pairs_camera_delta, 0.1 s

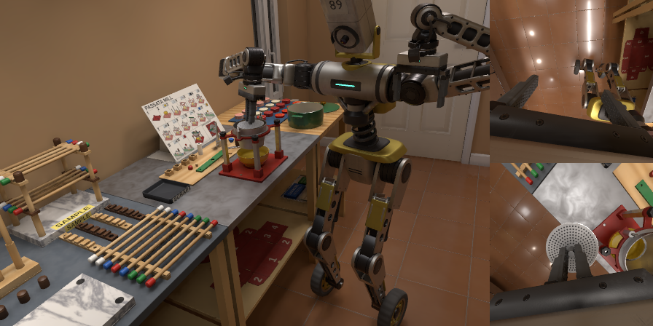R 18 -156 1304, -5 94 35, -46 -33 82, 13. L 466 -172 1005, 10 90 43, -65 -27 71, 110. Base. Camera 709, -10 -90 -43

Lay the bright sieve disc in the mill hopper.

R: position x=-1 y=+0 z=+1 grip=-13 | base forward=+0 left=+0 turn_left=-6.7
